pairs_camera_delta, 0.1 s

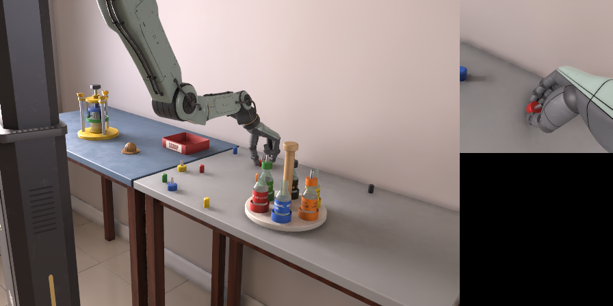R 118 27 1610, -4 95 32, 87 -13 48, 22, tips 20 36 148, 31 76 149, 8 77 150, -13 49 75. Base. Camera 561, 4 -95 -32

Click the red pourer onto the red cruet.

position x=+0 y=-13 z=-8 rotation rx=+0.0 ry=+0.6 rz=-0.3 grip=-15 thumb thumb_x=+2 thumb_y=+22 thumb_z=-7 index index_x=-1 index_y=-11 index_z=-3 middle middle_x=+0 middle_y=-12 middle_z=-4 ring ring_x=+0 ring_y=+0 ring_z=-2 | base forward=+0 left=+0 turn_left=+0.0
